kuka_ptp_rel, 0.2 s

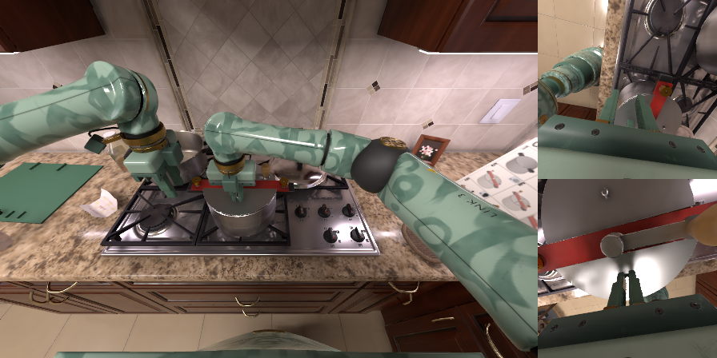R joints 85 -5 -85 75 115 -113 -64, 437 89 201, 5 0 -100, -1 -100 0, 7. L joints 92 52 -79 116 137 -123 17, 398 224 284, 0 -1 -100, 100 -1 0, 30. Torso joints 466. Base. Head 0 45. Camera 111 0 596, 71 0 -71, 0 -100 0

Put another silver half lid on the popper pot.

R: PTP_REL {A1 -0.06, A2 0.23, A3 -0.17, A4 0.74, A5 -0.02, A6 0.10, A7 0.47}
R: GRIP(0.0)
